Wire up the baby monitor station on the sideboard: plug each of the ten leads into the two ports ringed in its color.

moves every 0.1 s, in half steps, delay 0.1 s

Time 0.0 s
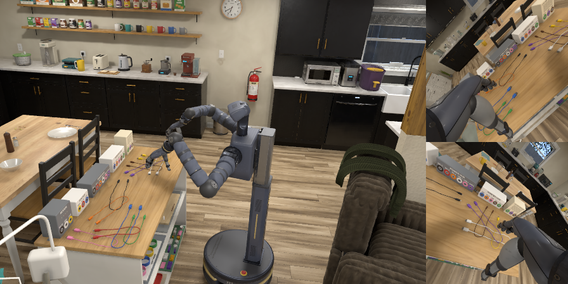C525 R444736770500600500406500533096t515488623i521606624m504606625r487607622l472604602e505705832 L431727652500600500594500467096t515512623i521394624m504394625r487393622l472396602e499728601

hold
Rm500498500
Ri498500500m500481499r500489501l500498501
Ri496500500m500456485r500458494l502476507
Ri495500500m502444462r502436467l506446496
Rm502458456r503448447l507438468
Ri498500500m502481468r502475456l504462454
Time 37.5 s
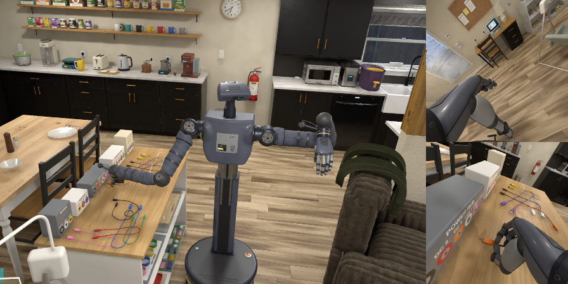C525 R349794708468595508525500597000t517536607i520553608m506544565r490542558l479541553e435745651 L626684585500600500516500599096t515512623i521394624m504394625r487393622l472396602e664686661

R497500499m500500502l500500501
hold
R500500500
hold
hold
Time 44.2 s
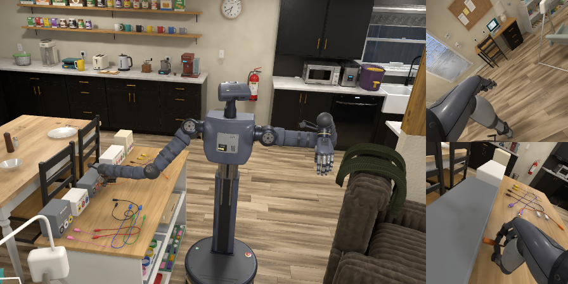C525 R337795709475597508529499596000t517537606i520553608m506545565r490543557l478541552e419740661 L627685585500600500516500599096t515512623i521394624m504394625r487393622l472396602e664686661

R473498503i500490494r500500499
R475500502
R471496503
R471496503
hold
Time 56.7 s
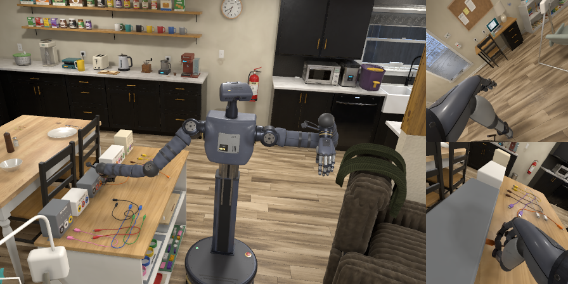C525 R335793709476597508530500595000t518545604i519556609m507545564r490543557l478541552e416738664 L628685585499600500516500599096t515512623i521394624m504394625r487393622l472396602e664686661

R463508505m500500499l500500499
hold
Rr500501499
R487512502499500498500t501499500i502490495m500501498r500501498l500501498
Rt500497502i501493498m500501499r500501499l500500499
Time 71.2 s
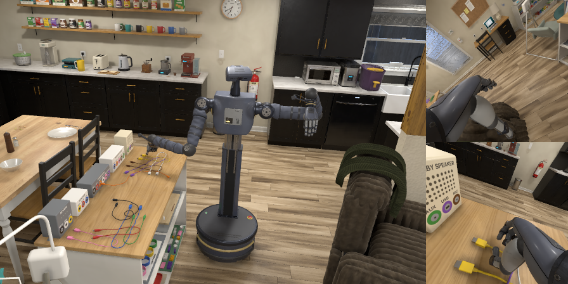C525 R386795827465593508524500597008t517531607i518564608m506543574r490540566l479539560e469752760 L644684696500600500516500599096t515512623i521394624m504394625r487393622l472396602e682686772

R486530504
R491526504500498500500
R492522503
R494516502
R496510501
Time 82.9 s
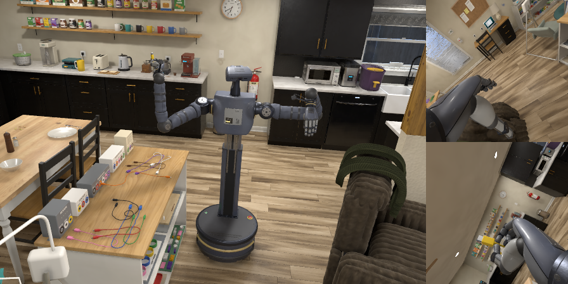C525 R404610810428468562566498575000t518536606i519553608m507544567r490542560l479540554e428707756 L644684696500600500516500599096t515512623i521394624m504394625r487393622l472396602e682686772

hold
hold
hold
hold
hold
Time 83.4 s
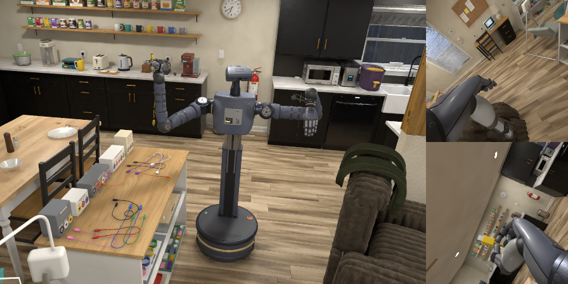C525 R404610810428468562566498575000t518536606i519553608m507544567r490542560l479540554e428707756 L644684696500600500516500599096t515512623i521394624m504394625r487393622l472396602e682686772

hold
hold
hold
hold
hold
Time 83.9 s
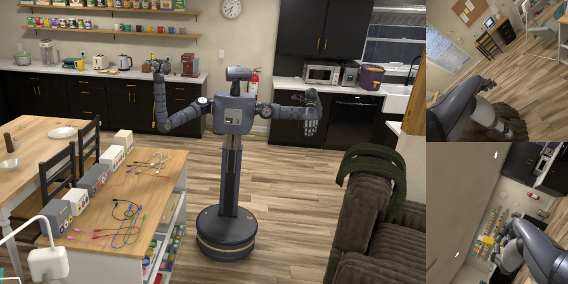C525 R404610810428468562566498575000t518536606i519553608m507544567r490542560l479540554e428707756 L644684696500600500516500599096t515512623i521394624m504394625r487393622l472396602e682686772

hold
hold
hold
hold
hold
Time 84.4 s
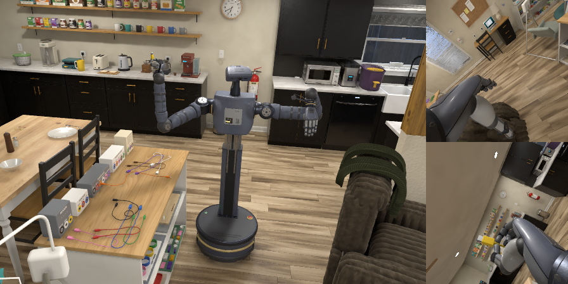C525 R404610810428468562566498575000t518536606i519553608m507544567r490542560l479540554e428707756 L644684696500600500516500599096t515512623i521394624m504394625r487393622l472396602e682686772

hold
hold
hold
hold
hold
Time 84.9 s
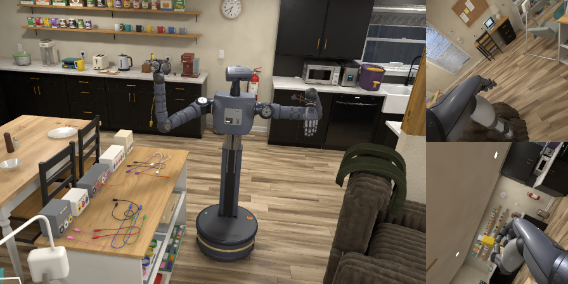C525 R404610810428468562566498575000t518536606i519553608m507544567r490542560l479540554e428707756 L644684696500600500516500599096t515512623i521394624m504394625r487393622l472396602e682686772

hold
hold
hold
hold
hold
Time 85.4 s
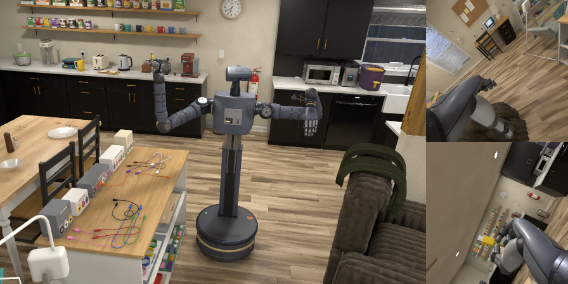C525 R404610810428468562566498575000t518536606i519553608m507544567r490542560l479540554e428707756 L644684696500600500516500599096t515512623i521394624m504394625r487393622l472396602e682686772

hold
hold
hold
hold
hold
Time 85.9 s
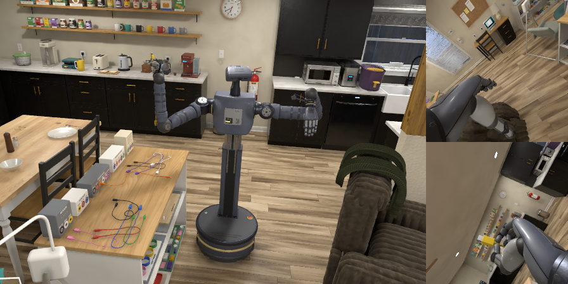C525 R404610810428468562566498575000t518536606i519553608m507544567r490542560l479540554e428707756 L644684696500600500516500599096t515512623i521394624m504394625r487393622l472396602e682686772

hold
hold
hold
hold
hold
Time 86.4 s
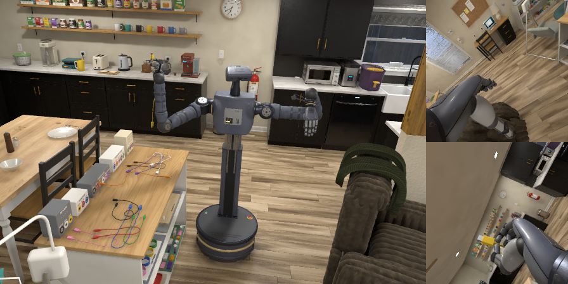C525 R404610810428468562566498575000t518536606i519553608m507544567r490542560l479540554e428707756 L644684696500600500516500599096t515512623i521394624m504394625r487393622l472396602e682686772

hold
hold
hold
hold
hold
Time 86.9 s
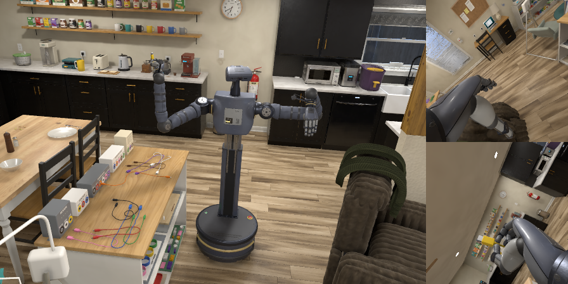C525 R404610810428468562566498575000t518536606i519553608m507544567r490542560l479540554e428707756 L644684696500600500516500599096t515512623i521394624m504394625r487393622l472396602e682686772

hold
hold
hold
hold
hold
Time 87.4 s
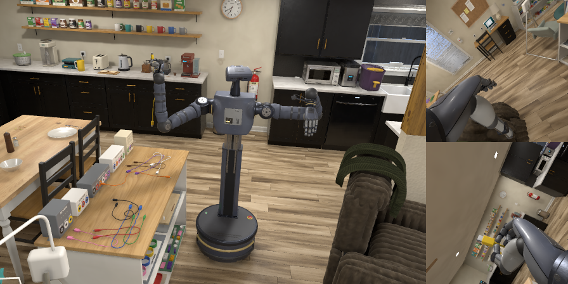C525 R404610810428468562566498575000t518536606i519553608m507544567r490542560l479540554e428707756 L644684696500600500516500599096t515512623i521394624m504394625r487393622l472396602e682686772

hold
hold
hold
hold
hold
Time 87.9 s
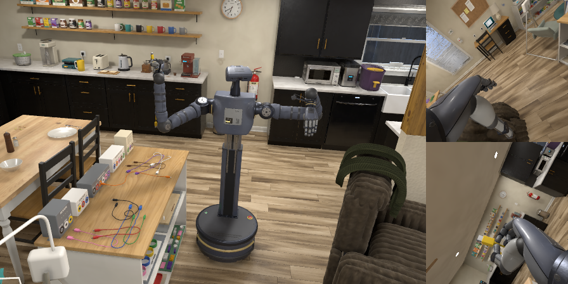C525 R404610810428468562566498575000t518536606i519553608m507544567r490542560l479540554e428707756 L644684696500600500516500599096t515512623i521394624m504394625r487393622l472396602e682686772

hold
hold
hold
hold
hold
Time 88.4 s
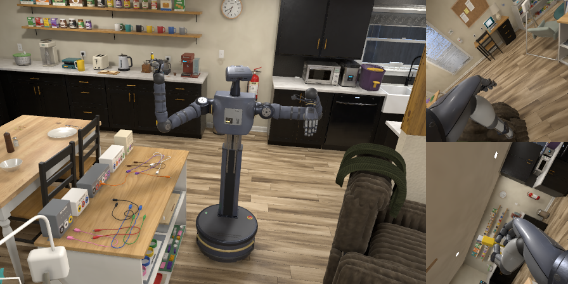C525 R404610810428468562566498575000t518536606i519553608m507544567r490542560l479540554e428707756 L644684696500600500516500599096t515512623i521394624m504394625r487393622l472396602e682686772

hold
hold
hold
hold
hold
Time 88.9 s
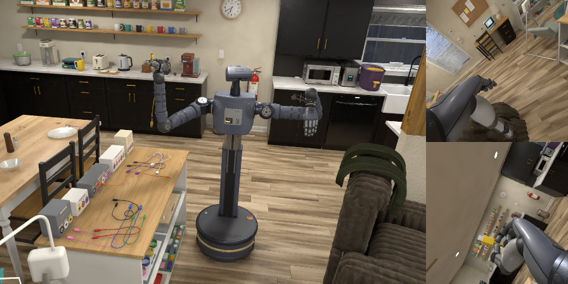C525 R404610810428468562566498575000t518536606i519553608m507544567r490542560l479540554e428707756 L644684696500600500516500599096t515512623i521394624m504394625r487393622l472396602e682686772

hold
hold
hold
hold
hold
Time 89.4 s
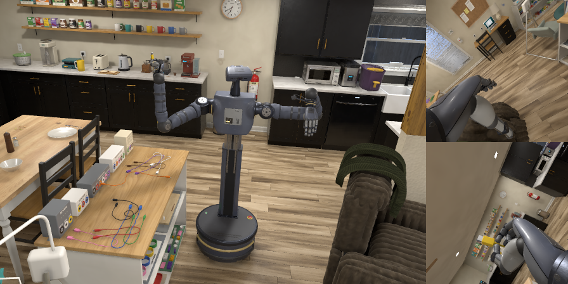C525 R404610810428468562566498575000t518536606i519553608m507544567r490542560l479540554e428707756 L644684696500600500516500599096t515512623i521394624m504394625r487393622l472396602e682686772

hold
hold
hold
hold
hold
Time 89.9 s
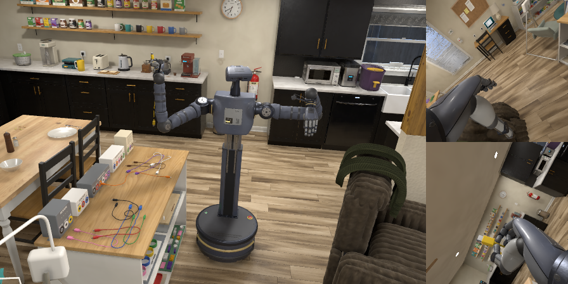C525 R404610810428468562566498575000t518536606i519553608m507544567r490542560l479540554e428707756 L644684696500600500516500599096t515512623i521394624m504394625r487393622l472396602e682686772

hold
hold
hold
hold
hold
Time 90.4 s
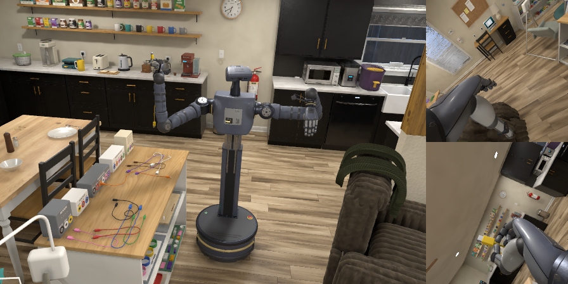C525 R404610810428468562566498575000t518536606i519553608m507544567r490542560l479540554e428707756 L644684696500600500516500599096t515512623i521394624m504394625r487393622l472396602e682686772

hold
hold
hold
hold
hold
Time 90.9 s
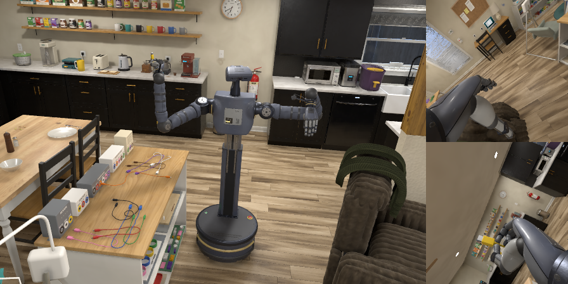C525 R404610810428468562566498575000t518536606i519553608m507544567r490542560l479540554e428707756 L644684696500600500516500599096t515512623i521394624m504394625r487393622l472396602e682686772

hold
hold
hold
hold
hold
